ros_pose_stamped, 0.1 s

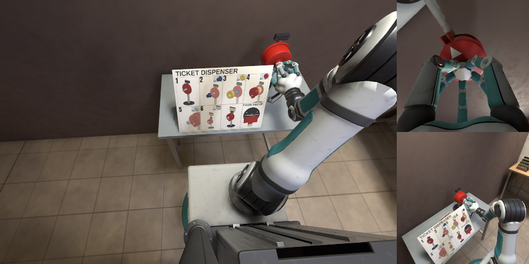R 585 -239 200, 100 1 0, 0 10 100, 31, tips 0 -23 145, 23 -8 146, 14 19 146, -15 19 146, -23 -7 146. Base. Camera 6 182 692, 47 -3 -88, -6 -100 0
pose: {position: {x: 0.5851, y: -0.2391, z: 0.1998}, orientation: {x: 0.473, y: 0.526, z: 0.476, w: 0.522}}
gripper: {position: 0.0312}
thumb: {thumb_x: 0.0000, thumb_y: -0.0233, thumb_z: 0.1454}
index: {index_x: 0.0234, index_y: -0.0079, index_z: 0.1458}
middle: {middle_x: 0.0141, middle_y: 0.0189, middle_z: 0.1458}
ring: {ring_x: -0.0147, ring_y: 0.0189, ring_z: 0.1458}
little: {little_x: -0.0227, little_y: -0.0070, little_z: 0.1458}
base: {forward: 0.0000, left: 0.0000, turn_left: 0.000}

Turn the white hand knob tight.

pose: {position: {x: 0.5844, y: -0.2390, z: 0.1998}, orientation: {x: 0.472, y: 0.528, z: 0.474, w: 0.524}}
gripper: {position: 0.0310}
thumb: {thumb_x: 0.0000, thumb_y: -0.0230, thumb_z: 0.1450}
index: {index_x: 0.0227, index_y: -0.0086, index_z: 0.1454}
middle: {middle_x: 0.0147, middle_y: 0.0184, middle_z: 0.1454}
ring: {ring_x: -0.0142, ring_y: 0.0194, ring_z: 0.1454}
little: {little_x: -0.0230, little_y: -0.0067, little_z: 0.1453}
